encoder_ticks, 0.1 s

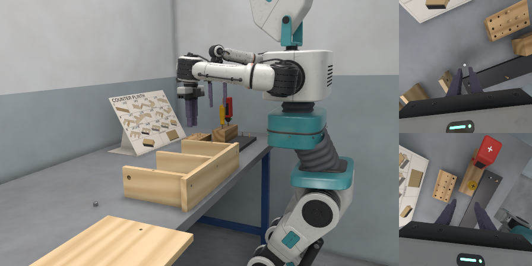R joints 100 46 -85 96 -81 102 -53, 472 -235 205, -1 0 -100, -97 -26 1, 56. L joints 97 7 -91 73 -83 92 -129, 500 -7 148, 0 0 -100, -25 -97 0, 20. Torso joints 314. Base. Camera -185 1260 420, 45 -87 -21, -89 -45 -3
3186,2572,1086,3143,1122,3211,1439,56,3151,2126,1011,2873,1099,3092,581,20,314,0,0,2048

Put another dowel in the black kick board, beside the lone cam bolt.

3144,2541,1064,3062,1073,3166,1432,20,3151,2126,1012,2873,1100,3092,581,20,314,0,0,2048
